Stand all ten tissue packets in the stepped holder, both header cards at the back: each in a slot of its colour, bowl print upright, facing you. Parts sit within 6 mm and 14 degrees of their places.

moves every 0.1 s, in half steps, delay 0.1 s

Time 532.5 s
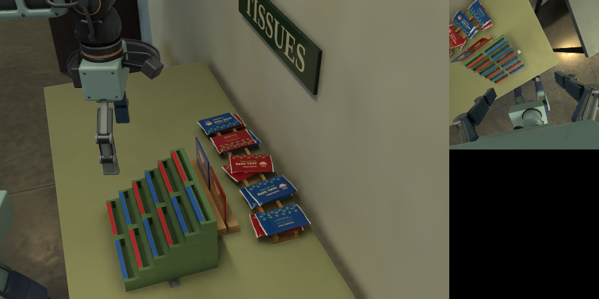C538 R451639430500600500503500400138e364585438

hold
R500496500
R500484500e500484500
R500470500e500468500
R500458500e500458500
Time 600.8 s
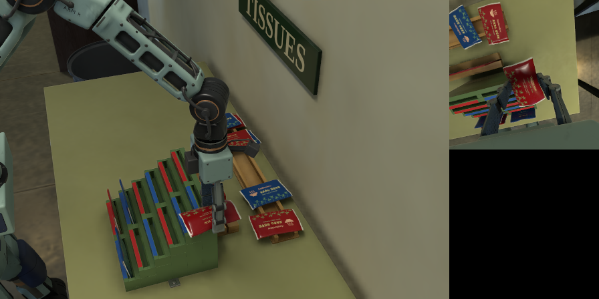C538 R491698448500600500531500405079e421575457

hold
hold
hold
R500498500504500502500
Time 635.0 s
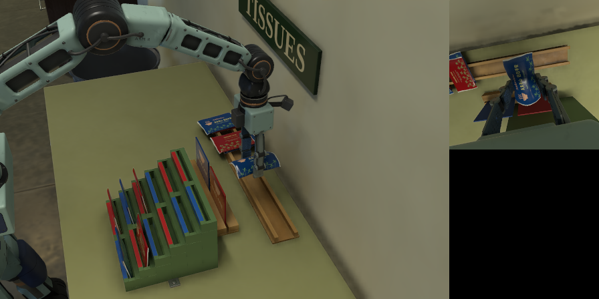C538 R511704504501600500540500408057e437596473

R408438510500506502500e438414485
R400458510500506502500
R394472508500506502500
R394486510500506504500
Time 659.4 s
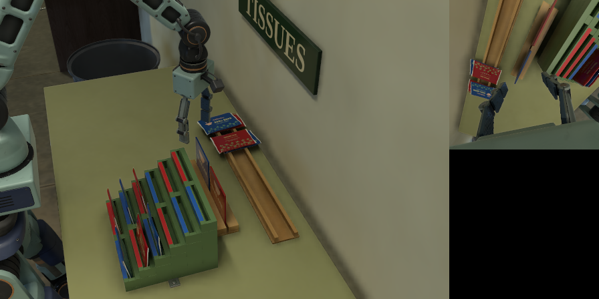C538 R479696528498600507455505411089e420571494

R522528584500462498500
R522530584498462496500
R522532584498462496500
R522534588498462496500
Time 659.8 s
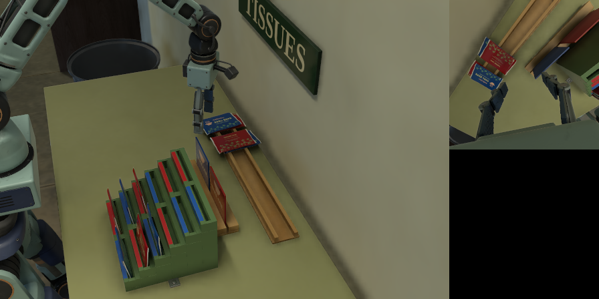C538 R484702546498600504483504401089e428581504

R522536588498462498500
R522538586500462498500
R524540584500462496500
R522538584500462496500
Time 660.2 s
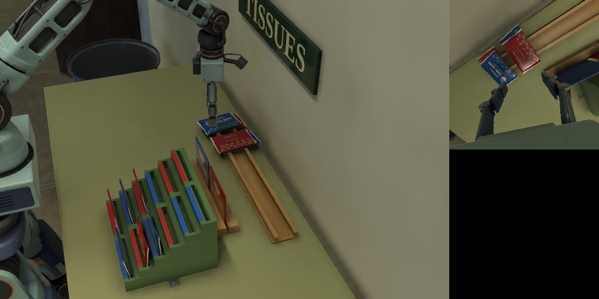C538 R488710565498600502512502401089e435596515

R520536578498466496500
R517534564498472496500
R511530552500478498500
R509526532502486498500
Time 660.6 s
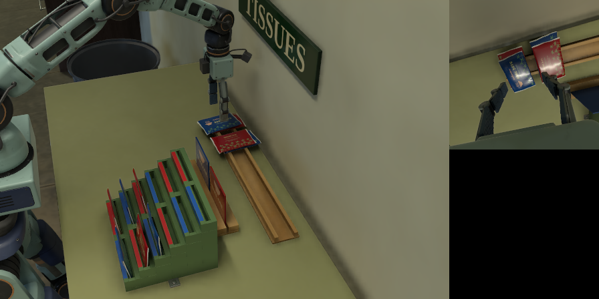C538 R492718581499600499536500407089e438611525

R504520516502492498500
R502510504
hold
hold
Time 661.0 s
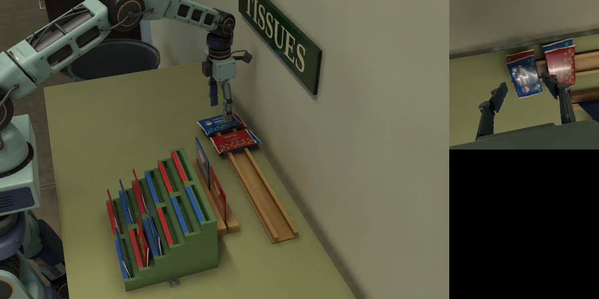C538 R493722584500600500541500409089e438614526

hold
hold
R498512496500498500500
R496524494500496500500
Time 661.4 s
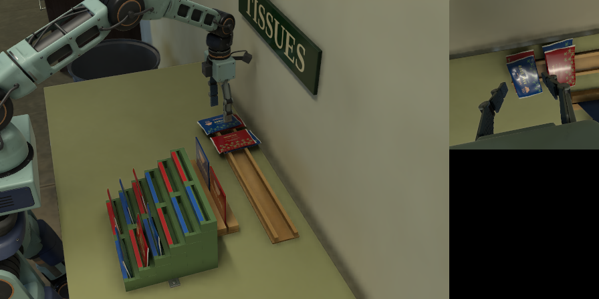C538 R493723584500600500542500409089e438614526

R496530494
R496530496500498500500
R498526496
R500518500500500500468
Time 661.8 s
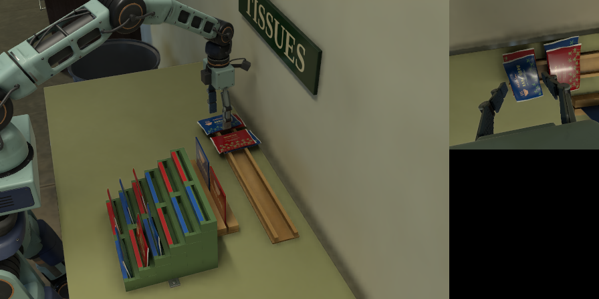C538 R492729583500600500543500410089e439616526

R500510500500500500500
R500506500
R500502500
hold
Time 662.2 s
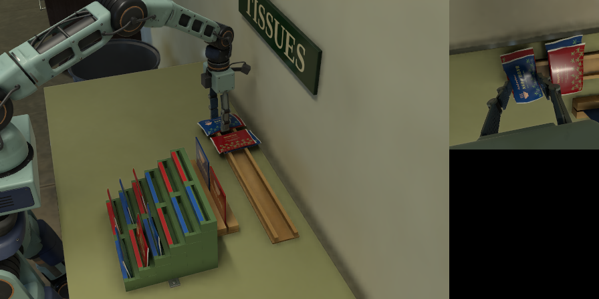C538 R492730583500600500543500410057e439618527

hold
hold
hold
hold
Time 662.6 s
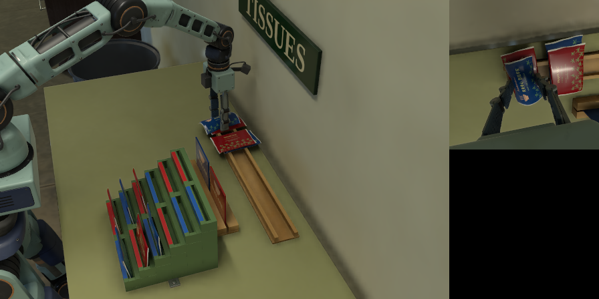C538 R492730583500600500543500410057e439617527

R500492500
R500482498
R496466488
R494452476
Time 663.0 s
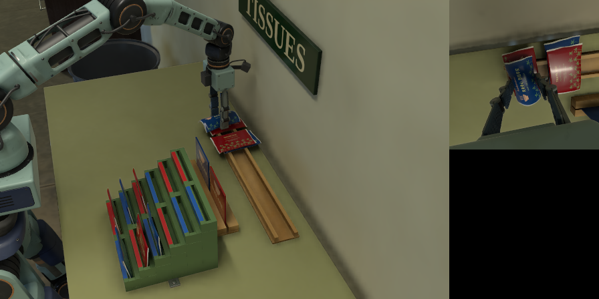C538 R492726582500600500543500410057e438614525

R487446456500502500500
R481444436500504502500
R476444422500504502500
R474446419498504500500
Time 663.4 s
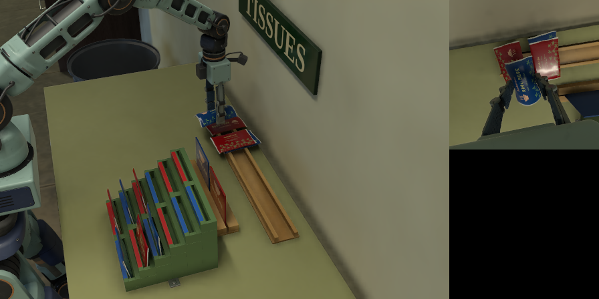C538 R488714569500600501541501409057e435597516

R474446415498504500500
R474448415498504502500
R472454411498506502500
R472460411e469444439
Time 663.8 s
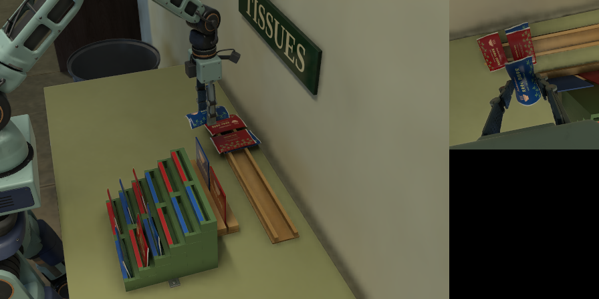C538 R482703550501600500538500408057e428581504

R472464409500504502500
R472468407500504502500
R470472405498506502500
R472474409
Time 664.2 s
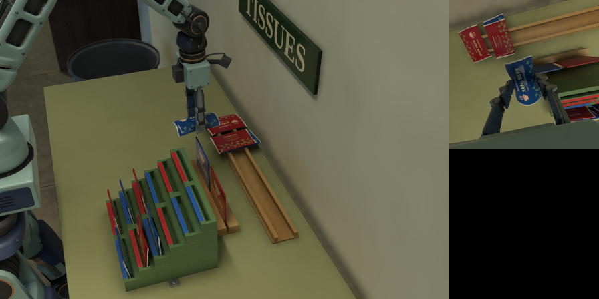C538 R476696530501600501535500406057e419570491

R474480413498504502500
R476488418498504502500
R479496432498504502500
R485502448
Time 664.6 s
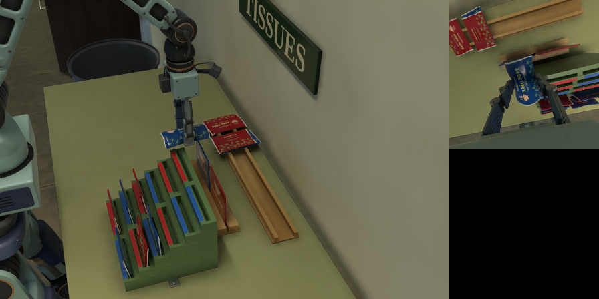C538 R471693512500600500532500405057e411564483

R491508468
R496512484500502500500
hold
hold
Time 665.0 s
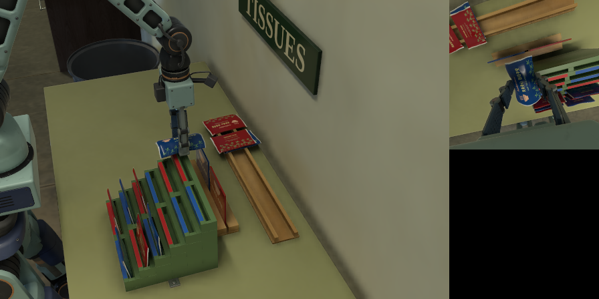C538 R470695508500600500531500405057e411564481

hold
R500500500
hold
hold
R498508502
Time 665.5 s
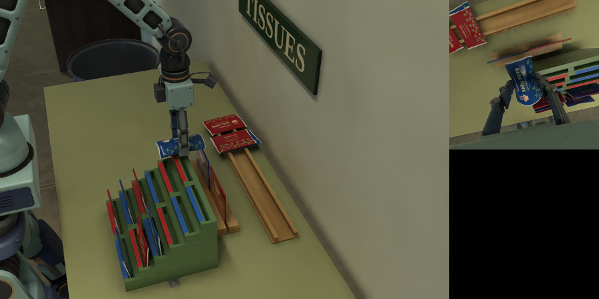C538 R470695508500600500531500405057e411564481

R498514504
R498514504500498500500
R500510504500498500533
R498506502
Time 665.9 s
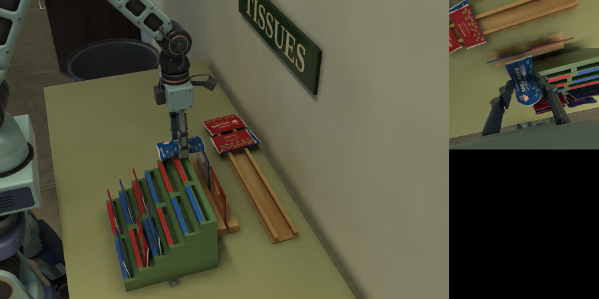C538 R469697508500600500532500405057e413565482

hold
R500500500
hold
hold
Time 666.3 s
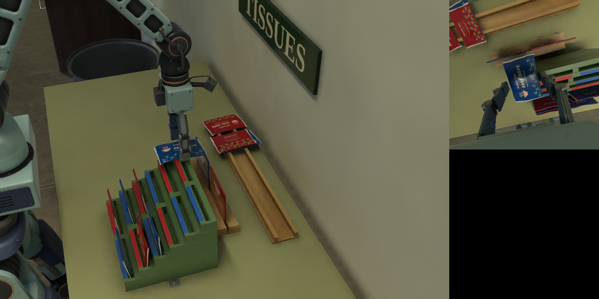C538 R469698509500600500532500405090e413565482

hold
R500500500494500498500
R498498502488500496500
R496496508480500492500
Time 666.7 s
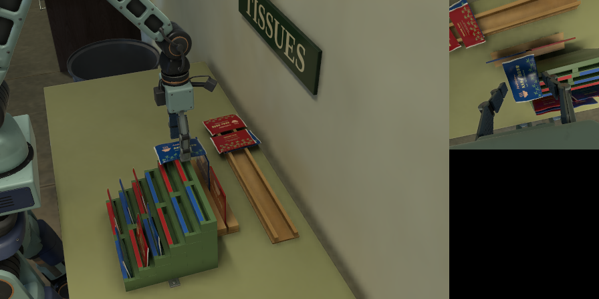C538 R469698509501600497532497405090e412565484

R496494512472500491500
R496496518466500489500
R495500526464500489500
R493500528464500489500
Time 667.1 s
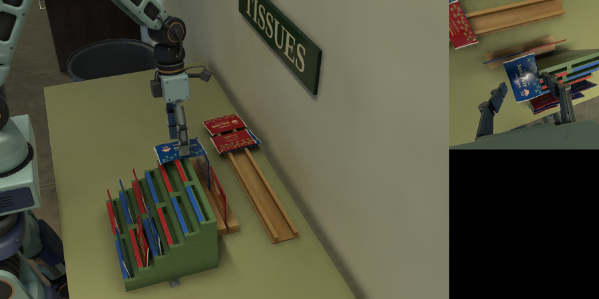C538 R468697512508597476531475408090e411567496

R493498528464500487500
R493500528466500487500
R491502526466500489460
R494508518466500489460
